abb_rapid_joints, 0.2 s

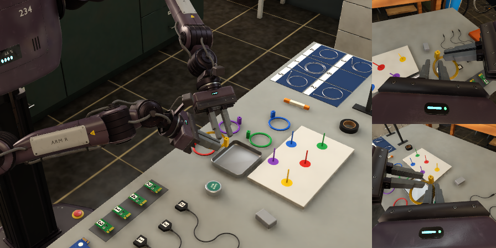R joints 40 -6 -53 75 -25 -42 -141, 568 254 160, 51 64 -57, 79 -61 2, 5. L joints 36 85 -59 112 -15 -4 -103, 557 305 159, 73 -38 -57, -47 -88 0, 20. Torso joints 750. Camera 1226 -531 1028, -55 57 -62, 72 69 -1
T_ROB_R: MoveAbsJ [40.4,-5.6,-53.4,74.8,-25.4,-42.0,-141.4], vmax, fine, tool0;
T_ROB_R: g_MoveTo 5.2;
T_ROB_L: MoveAbsJ [36.4,85.1,-59.1,112.2,-15.3,-3.9,-102.6], vmax, fine, tool0;
T_ROB_L: g_MoveTo 20.0;
Set_torso [749.6];

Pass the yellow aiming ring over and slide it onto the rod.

T_ROB_R: g_MoveTo 0.0;
T_ROB_L: MoveAbsJ [36.4,85.1,-59.0,112.2,-15.3,-3.9,-102.5], vmax, fine, tool0;
T_ROB_L: g_MoveTo 0.0;
